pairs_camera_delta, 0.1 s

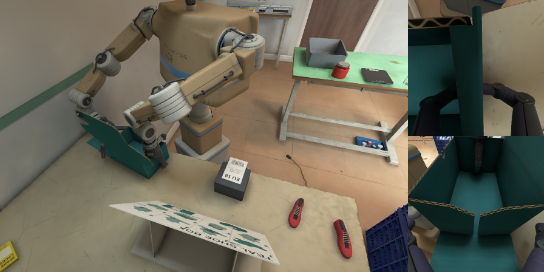R -403 41 962, 71 69 11, -51 62 -60, 126, tips 0 -102 126, 0 102 128. L -210 135 896, 5 69 73, 86 34 -38, 6, tips 0 12 130, 0 -11 129. Base. Camera 735, -3 -71 -70

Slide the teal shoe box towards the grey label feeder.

R: position x=-2 y=+1 z=-1 grip=-1 thumb thumb_x=+0 thumb_y=+0 thumb_z=+0 index index_x=+0 index_y=+0 index_z=-1 | L: position x=+1 y=-2 z=+3 rotation rx=+0.3 ry=+0.3 rz=-1.1 grip=-6 thumb thumb_x=+0 thumb_y=-10 thumb_z=-5 index index_x=+0 index_y=+12 index_z=-7
